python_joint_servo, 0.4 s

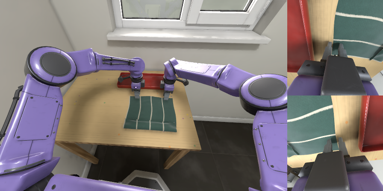R joints 112 9 51 67 103 85 105, 588 -71 22, -4 0 -100, 100 4 -4, 24. L joints 123 9 35 75 -17 -74 -32, 576 109 24, -4 -1 -100, -100 -5 4, 24. Torso joints 622. Base. Camera 129 10 535, 65 9 -75, 13 -99 0
right.servo_j([1.961, 0.163, 0.885, 1.167, 1.803, 1.479, 1.839])
right.gripper.move(0.024)
left.servo_j([2.145, 0.151, 0.613, 1.315, -0.290, -1.286, -0.552])
left.gripper.move(0.024)
torso.move(0.622)
base.move(0.000, 0.000, 0.000)

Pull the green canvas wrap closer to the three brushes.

right.servo_j([1.934, 0.159, 0.882, 1.159, 1.797, 1.455, 1.850])
left.servo_j([2.117, 0.143, 0.605, 1.306, -0.306, -1.257, -0.562])
